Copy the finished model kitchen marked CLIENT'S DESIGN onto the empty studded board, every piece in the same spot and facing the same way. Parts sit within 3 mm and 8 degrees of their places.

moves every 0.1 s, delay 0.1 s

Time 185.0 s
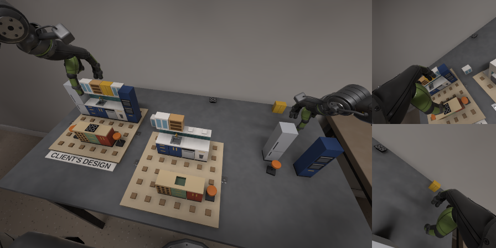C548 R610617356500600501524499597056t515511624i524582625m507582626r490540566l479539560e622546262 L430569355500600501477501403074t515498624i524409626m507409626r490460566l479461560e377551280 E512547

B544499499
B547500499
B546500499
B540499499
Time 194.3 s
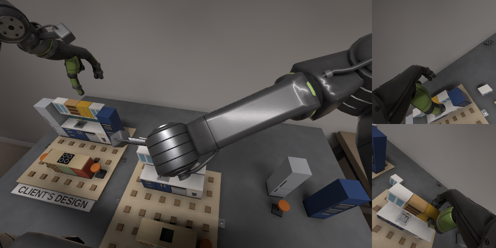C548 R498599306501600501520499598025t515527624i523567625m506567625r490543556l478542551e565529293 L430570355500600500477500403074t515498624i524409626m507409626r490460566l479461560e377551278 E512547

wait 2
Rt500512497i500495499m500494498
R501499498t500504499i500498499m500498499
Rt500499500i500501500m500501500
Rt500497500i500503500m500503500
Rt500495500i500505500m500505500
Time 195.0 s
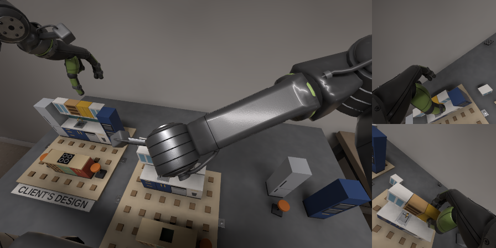C548 R498599306501600501520499598027t515526624i524568625m506568625r490543556l478542551e566530293 L430570355500600500477500403074t515498624i524409626m507409626r490460566l479461560e377551278 E512547

hold
Rm500504500r500498502l500499502
Rr500497504l500499503
R503493499t500488500i500512500m500512500r500498506l501498506 L503495499t500495500i500504500m500505500
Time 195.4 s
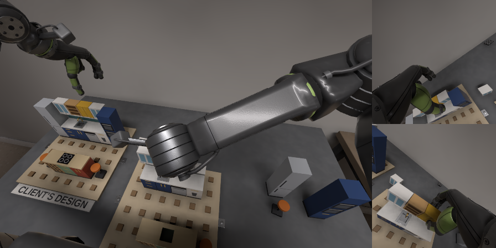C548 R498599306501600501520499598037t515521624i524573625m506573625r490543556l478542551e566530293 L430570355500600500477500403074t515498624i524409626m507409626r490460566l479461560e377551277 E512547

R507483499t500481501i500519501m500518500l501499503 L507488501
R519478500r500500503l501498504 L516490504i500504500
R535479501t500491500i500508500r500500502l501499503 L528502507t500497500i500501500
R547483502r500500502 L537514510t500492500i500503500m500504499r500500498l500499498
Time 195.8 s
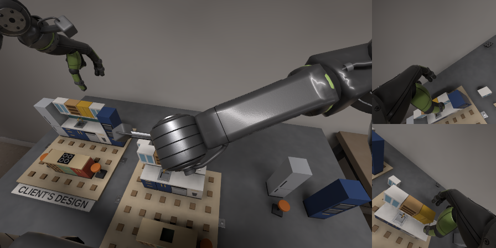C548 R502594306501600501520499598070t515505625i524590626m506589625r490540562l479540556e571526291 L433567356500600500477500403066t515494624i524412626m507414626r490460566l479461560e380550281 E512547

R552486502r500500502l500500502 L541520512500499501500t500499500i500501500m500500499r499500500l501500500
R552488502r500500502 L542524512t500502500m500499500r500500501
R551489501r500500502 L541526511500499500500t500504500r500500501l500500501
R551490501 L540526511
